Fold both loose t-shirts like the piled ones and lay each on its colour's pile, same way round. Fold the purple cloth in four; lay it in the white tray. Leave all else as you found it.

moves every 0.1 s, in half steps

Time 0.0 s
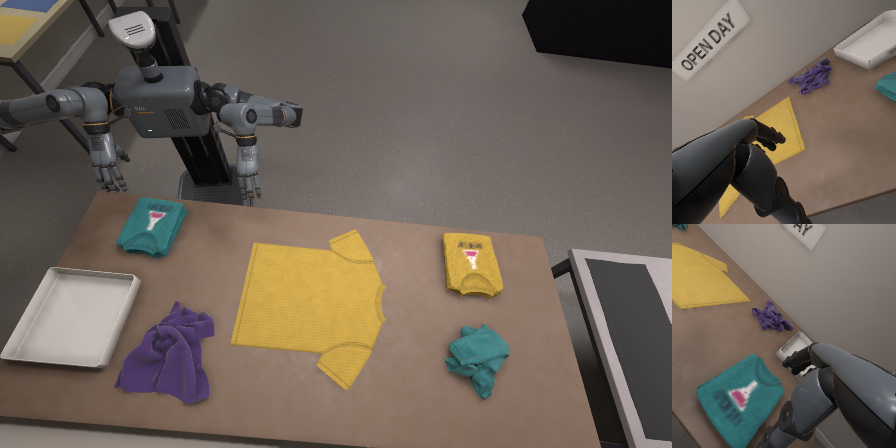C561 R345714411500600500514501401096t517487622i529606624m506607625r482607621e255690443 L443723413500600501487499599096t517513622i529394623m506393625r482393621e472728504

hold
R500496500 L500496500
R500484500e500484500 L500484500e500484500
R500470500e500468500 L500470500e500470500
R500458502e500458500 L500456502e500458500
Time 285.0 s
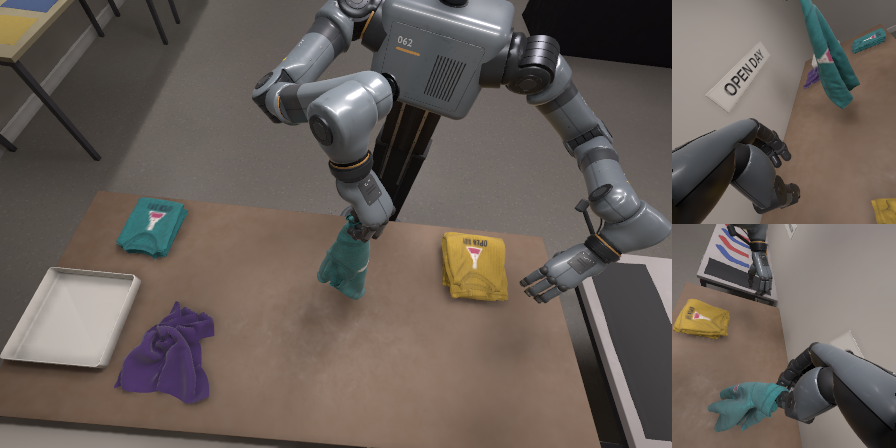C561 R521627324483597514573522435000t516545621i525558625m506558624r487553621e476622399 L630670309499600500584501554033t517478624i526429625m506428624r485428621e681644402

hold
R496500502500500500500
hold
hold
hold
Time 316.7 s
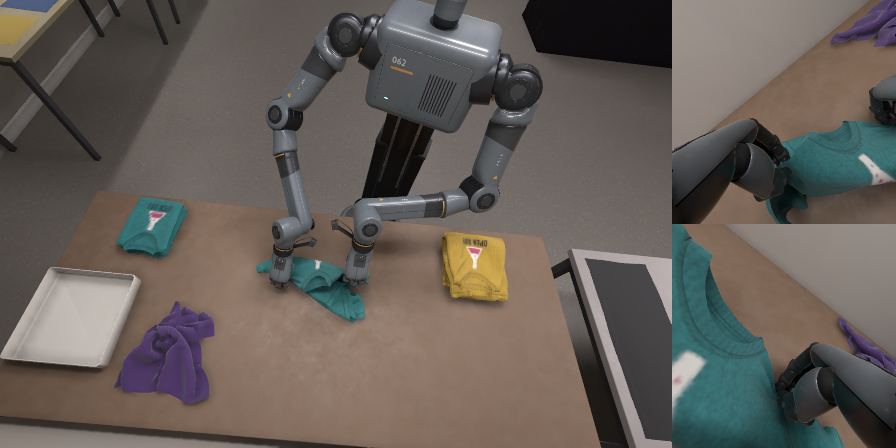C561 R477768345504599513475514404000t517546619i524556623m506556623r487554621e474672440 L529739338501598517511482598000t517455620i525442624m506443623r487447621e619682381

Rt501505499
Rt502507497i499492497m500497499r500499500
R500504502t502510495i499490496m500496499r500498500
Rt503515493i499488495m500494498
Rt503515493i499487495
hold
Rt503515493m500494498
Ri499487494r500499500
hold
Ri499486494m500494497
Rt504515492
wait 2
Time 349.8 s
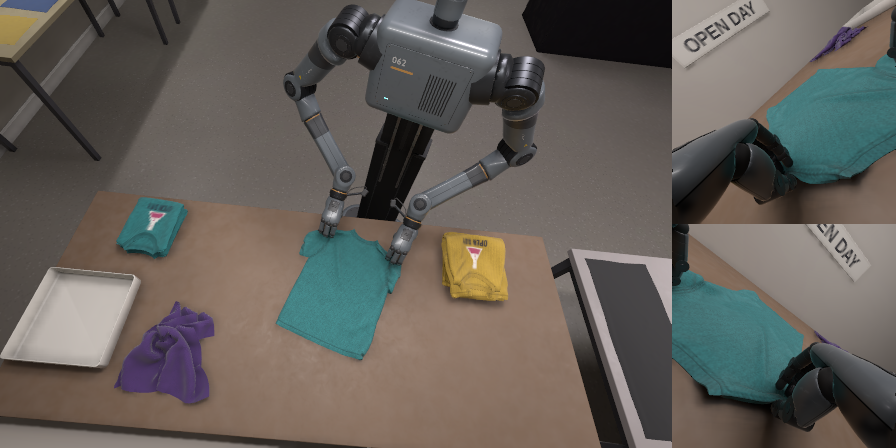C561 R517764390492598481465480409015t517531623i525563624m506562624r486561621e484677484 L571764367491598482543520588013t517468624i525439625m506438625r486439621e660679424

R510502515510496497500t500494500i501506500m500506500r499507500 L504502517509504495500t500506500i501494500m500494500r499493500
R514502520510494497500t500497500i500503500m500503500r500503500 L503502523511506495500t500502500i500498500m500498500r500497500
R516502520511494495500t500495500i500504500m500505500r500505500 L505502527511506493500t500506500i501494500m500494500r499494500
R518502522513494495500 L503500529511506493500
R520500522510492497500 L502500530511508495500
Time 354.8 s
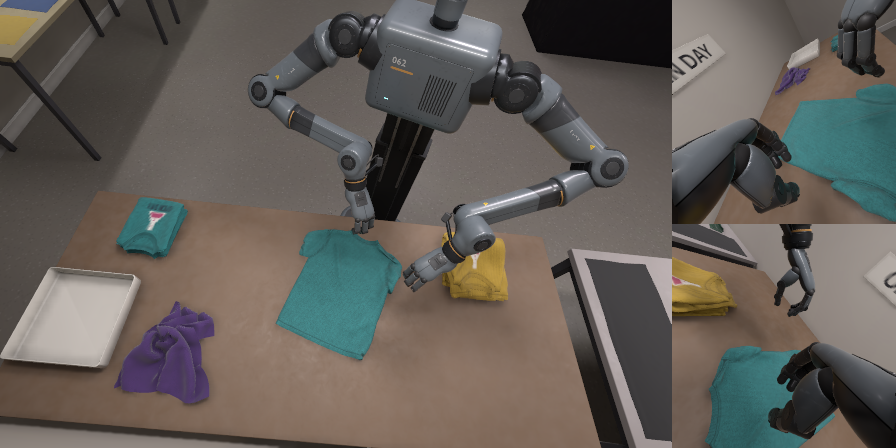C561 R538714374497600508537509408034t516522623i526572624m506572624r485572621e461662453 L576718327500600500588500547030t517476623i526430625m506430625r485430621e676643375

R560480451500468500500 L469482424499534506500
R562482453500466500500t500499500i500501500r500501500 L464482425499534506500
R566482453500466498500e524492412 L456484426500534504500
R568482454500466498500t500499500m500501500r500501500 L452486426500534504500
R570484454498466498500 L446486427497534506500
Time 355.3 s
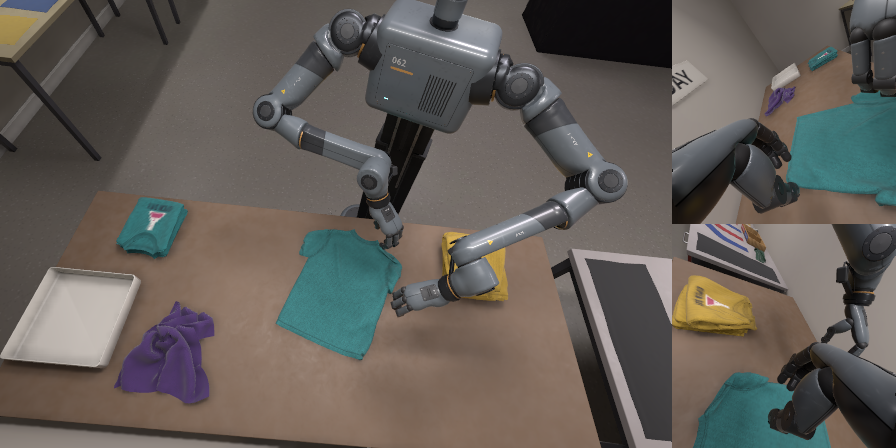C561 R555710361494600507565509424036t516521623i526573624m506573624r485573621e467661430 L565713306496600500598504517030t517476623i526430625m506430625r485430621e662638358

R572488456498466500500t500499500i500501500 L442486429497534506500
R574490456500466500500 L437490432500534504500
R573490460500468498500 L437492434500534504500
R562494467500474498500 L446494445498528504500
R545496477498480498500 L462496461498520504500
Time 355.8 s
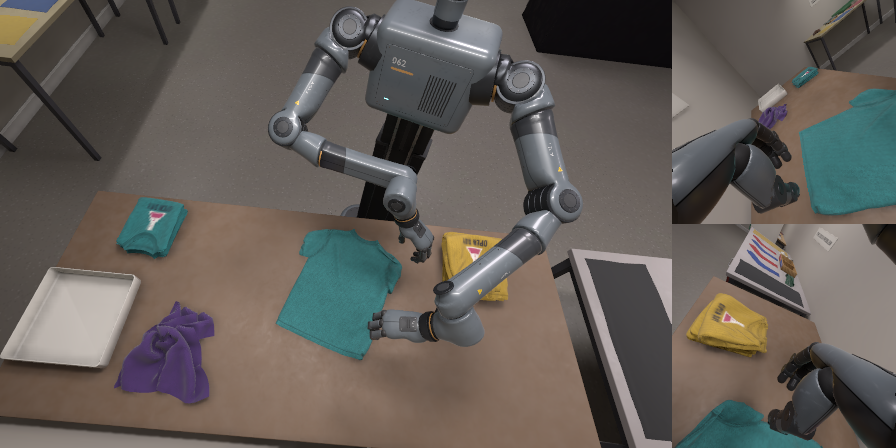C561 R573708350492600505583509446037t516520623i526574624m506574624r485574621e480658410 L549711289492600502599509488030t517476623i526430625m506430625r485430621e636643347

R523498491498490500500 L482498482498510502500
R508498501
L502498502
hold
L500502500
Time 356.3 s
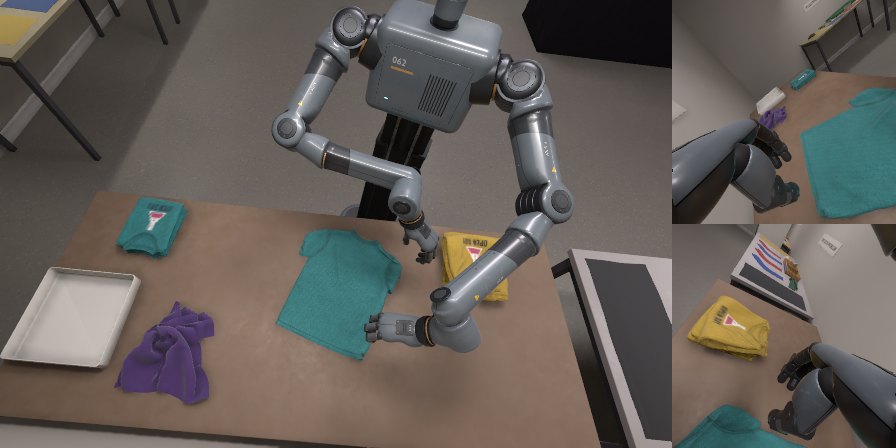C561 R575708350492600504585509448037t516520623i526574624m506574624r485574621e482657408 L548710288491600501598509485030t517476623i526430625m506430625r485430621e631644346

R498506498 L500508498
R498518498e498514498 L500518500e498514498
R500530500e498528498 L500530500e500528498
R500540502e498540500 L500540500e500540500
R500548500e500544502 L500548498e496544502
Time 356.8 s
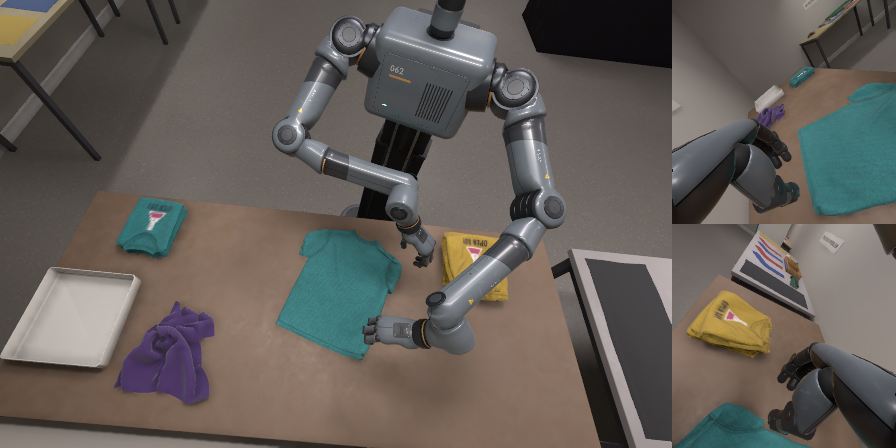C561 R575715349492600504585509448037t516520623i526574624m506574624r485574621e482663408 L548718288491600501599509485030t517476623i526430625m506430625r485430621e630649346

R500552500e502546502 L500552500e496546502
R500544500e502544500 L500546502e498544500
R500540500e500542500 L500540502e500542500
R500536500e498538500 L500536500e500540500
R500538500e500538500 L500538500e500540500
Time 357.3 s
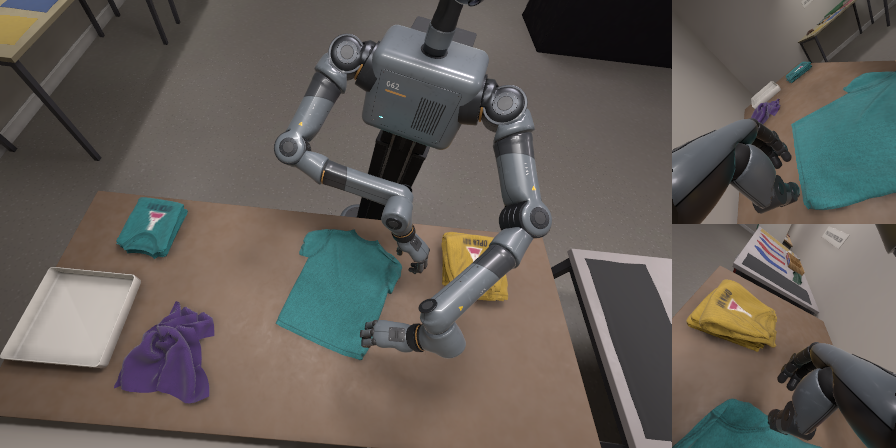C561 R575726349492600504585509448037t516520623i526574624m506574624r485574621e482674408 L548729288491600501599509485030t517476623i526430625m506430625r485430621e630661346

R500538500e500538500 L500538500e500538500
R500540500e500540500 L500538500e500538500
R500536502e500540500 L500536500e500538498
R502536502e500540500 L500538502e500540500
R500538500e500538500 L500538502e500538500
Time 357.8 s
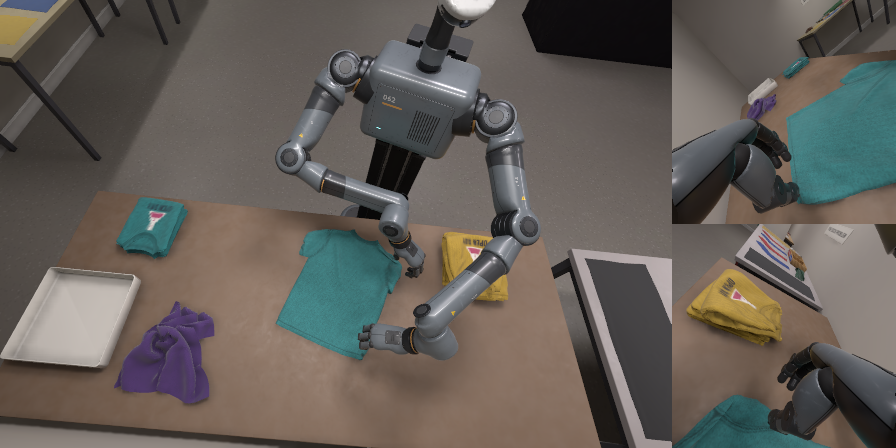C561 R575737349492600504585509448037t516520623i526574624m506574624r485574621e482685408 L548739288491600501599509485030t517476623i526430625m506430625r485430621e630671346

R500538500e500538500 L500538502e500538500
R500536500e498538500 L500536500e500538500
R500536500e498538500 L500536500e500538500
R500540500e500538500 L500538500e498538500
R500534500e498536500 L500534500e500536498
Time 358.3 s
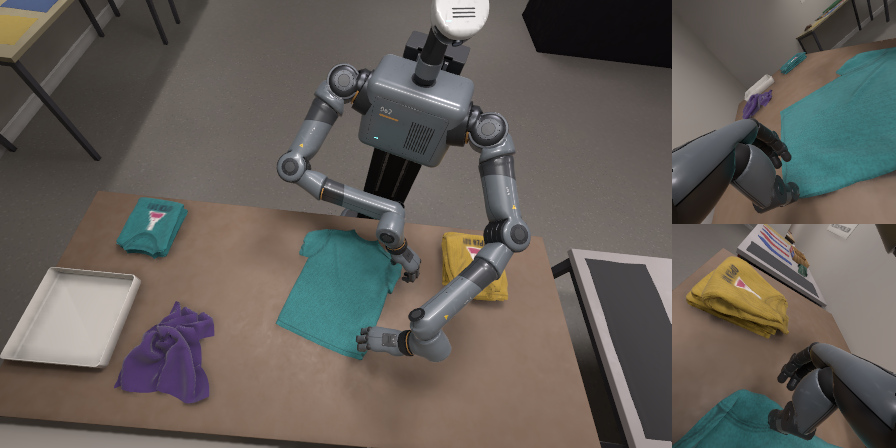C561 R575748349492600504585509448037t516520623i526574624m506574624r485574621e482695408 L548751288491600501599509485030t517476623i526430625m506430625r485430621e630682346

R500524500e496532498 L500524500e504532498
R500510500e498518498 L500510500
hold
hold
hold
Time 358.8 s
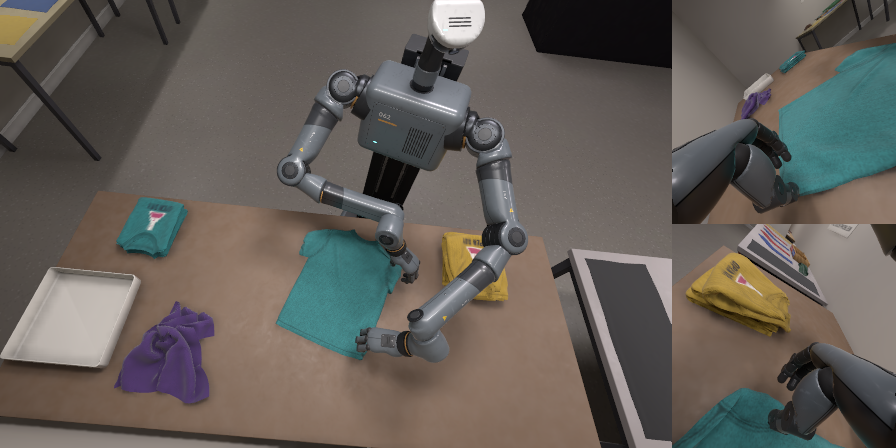C561 R575750349492600504585509448037t516520623i526574624m506574624r485574621e482699407 L548753288491600501599509485030t517476623i526430625m506430625r485430621e631686346

hold
R504510500502498500500 L500510500i500499500r500499500
R508518503502498502500 L500520498500502500500t500501500i500498500m500499500r500498500
R512528503504498504500 L502530498500504500500
R512534503503498506500 L500534498500504500500t500502500m500498500
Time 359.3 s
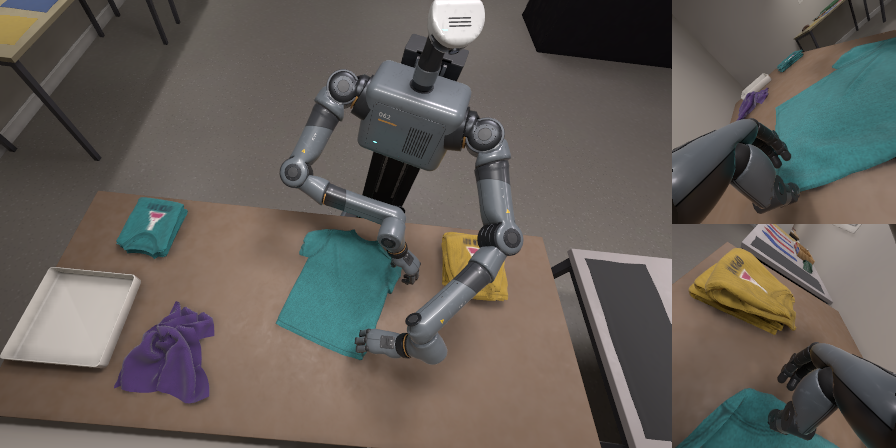C561 R577755350490599506585512449037t516520623i526574624m506574624r485574621e484700407 L548757287491600501598509484032t517477623i526429625m506429625r485428621e628687346

R508536503503498506500 L500536498500504500500i500499500m500499500
R504538504503498506500 L500534500
R502540504 L500532502
R502538504 L498530500500500498500
R500530502 L498524500
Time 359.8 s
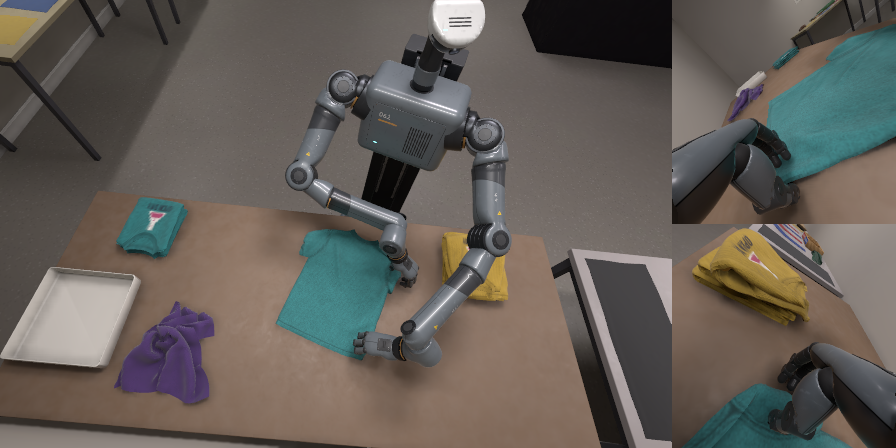C561 R578765351486599508585516450037t516520623i526574624m506574624r485574621e488703406 L548766287492600502598508482034t517478623i526428625m506428625r485428621e623691347

R500522502 L498516500
R500512502 L500508502
hold
Ri500501501
hold
Rt501501500i500499501m500499500r500499500 Lt500498500i500502500m500502500r500501500
R496506502t501504500r500495500 L498506500t501496500r501506500
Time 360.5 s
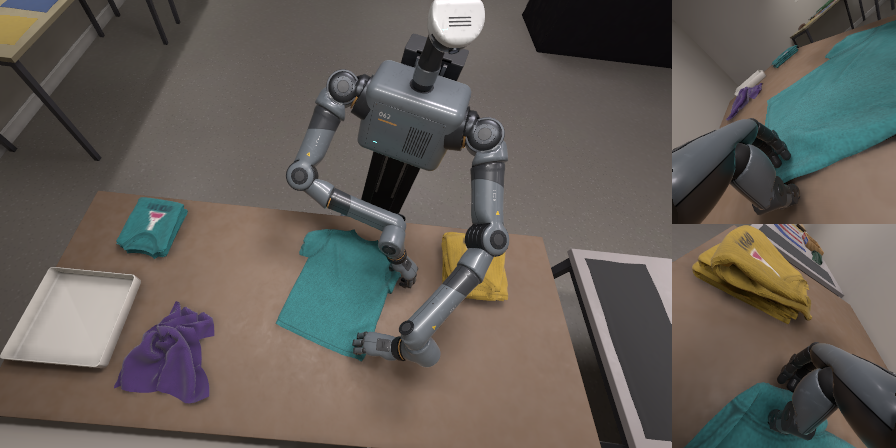C561 R578766351487599508585515450036t516520623i526573625m506574624r485574621e489704407 L548767287492600501598508482034t516479623i526428625m506428625r485428621e621691347

Rt501509499i500496499m500497500r500494500 Lt501491499i500505499m500503499
R494506503t501517497i499491498m500495499 L496506502t501483496i499509498m500505498r500505500
R492506503t501517496i499490498m500494499r500497500 L496506504t501483496i499509498m500505499r500503500
R492504503t502519494i499489497m500493498r500497500 L496504502t502482495i499510498m500506499r500503500
R494502503t501514495i499491498m500494499r500496500 L496500502t502486496i499509498m500506499r500503500
